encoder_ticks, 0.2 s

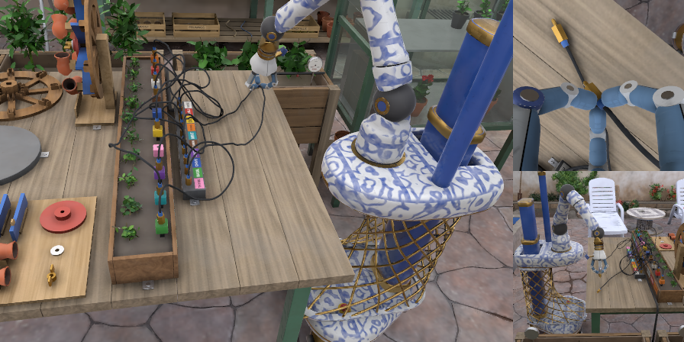R joints 65 26 19 114 -39 32 -110, 338 -396 67, 2 -33 -94, -5 94 -33, 9, tips 0 -11 131, 11 6 133, -13 6 133. Torso joints 490. Base. Camera 698 933 805, -22 -75 -63, -97 21 9
2785,2340,2263,3341,1604,2415,793,9,0,-11,131,11,6,133,-13,6,133,490,0,0,2048

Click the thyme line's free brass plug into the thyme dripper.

2855,2325,2330,3284,1750,2532,709,0,0,-8,130,-1,1,124,0,1,123,490,0,0,2048
